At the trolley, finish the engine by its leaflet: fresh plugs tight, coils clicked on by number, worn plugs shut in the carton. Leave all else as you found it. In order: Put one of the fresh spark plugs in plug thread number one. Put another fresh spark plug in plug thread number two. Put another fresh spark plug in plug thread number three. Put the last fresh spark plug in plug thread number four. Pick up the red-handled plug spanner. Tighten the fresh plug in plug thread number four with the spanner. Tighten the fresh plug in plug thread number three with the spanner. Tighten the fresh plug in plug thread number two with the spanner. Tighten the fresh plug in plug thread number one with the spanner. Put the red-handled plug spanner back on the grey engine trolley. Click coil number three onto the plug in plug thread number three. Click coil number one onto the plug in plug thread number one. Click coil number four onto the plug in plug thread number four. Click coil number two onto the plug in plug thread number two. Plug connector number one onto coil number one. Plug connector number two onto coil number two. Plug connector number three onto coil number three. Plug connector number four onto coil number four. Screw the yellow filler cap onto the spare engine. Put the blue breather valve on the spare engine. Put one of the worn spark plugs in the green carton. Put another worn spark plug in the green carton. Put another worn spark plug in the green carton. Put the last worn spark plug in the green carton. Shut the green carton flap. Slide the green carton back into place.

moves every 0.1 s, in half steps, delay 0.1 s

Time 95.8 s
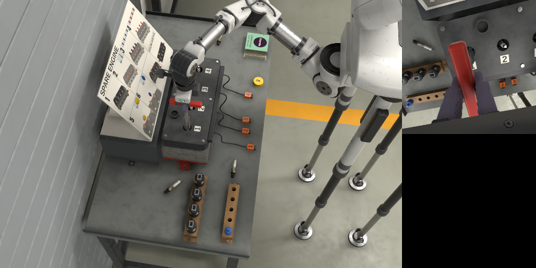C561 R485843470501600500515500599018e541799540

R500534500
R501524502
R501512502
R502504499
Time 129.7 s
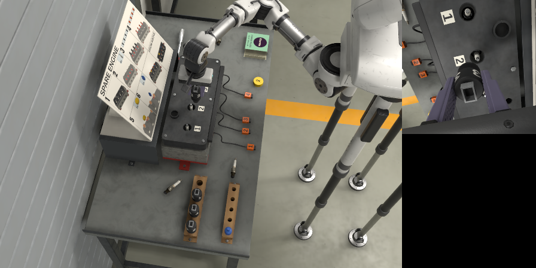C561 R493856494500600499401500515035e553813561

R493498596e547508536
R496526563e531518525
R499548526e511526513
R499540503e502520506
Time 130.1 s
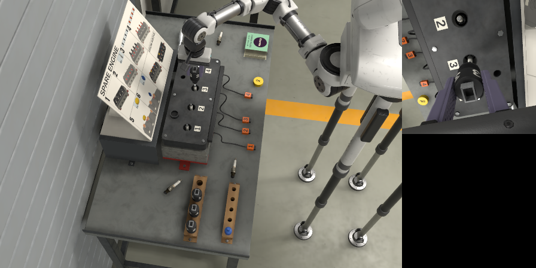C561 R492856513500600498401500515035e562816568

Re501506502
hold
hold
R500518500
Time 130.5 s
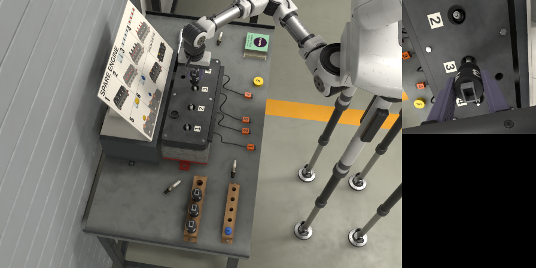C561 R492861513500600499401500515035e562818569

R502538499
R502550499
R500548500
R500540500
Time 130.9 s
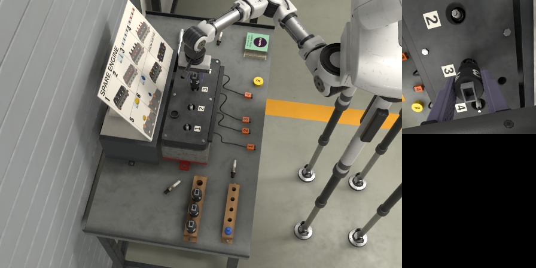C561 R492868513500600499401500515035e562822569

R502532499e503510503
R502526499
R502526499
R502528499
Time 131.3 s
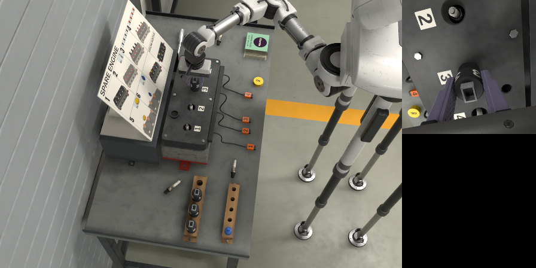C561 R492873513500600499401500515035e562824570

hold
hold
R502512499
R502498499
R502494499
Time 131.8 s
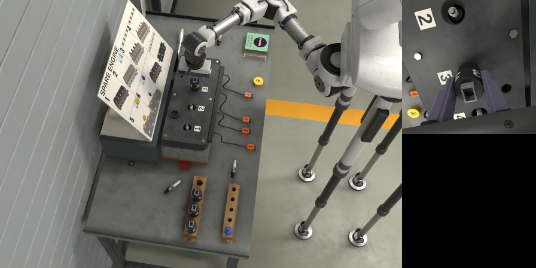C561 R492873513500600499401500515035e563824570

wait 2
R502498499500500500511
hold
R502500499
hold
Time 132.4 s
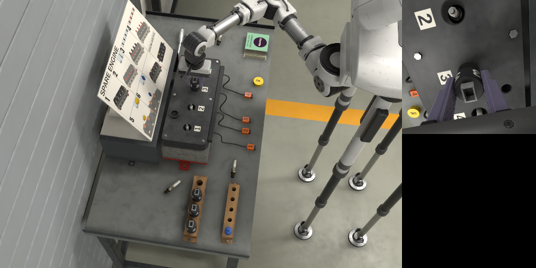C561 R492873513500600499401500515035e563824570

hold
hold
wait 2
R499468496
R500442487e495468493
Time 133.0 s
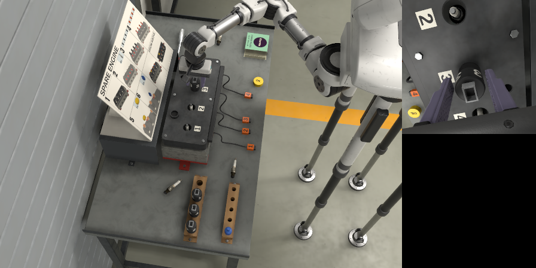C561 R492873513500600499401500515046e563824570

R502452452e475468479
R502484414e456482467
R502504390e441494456
R502508386e439494450
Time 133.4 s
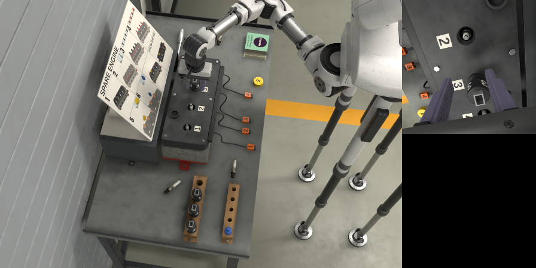C561 R492865501500600499401500515046e558819566

R505510387e439494446
R503510388e439494439
R503510388e439498433
R503510388e442498430
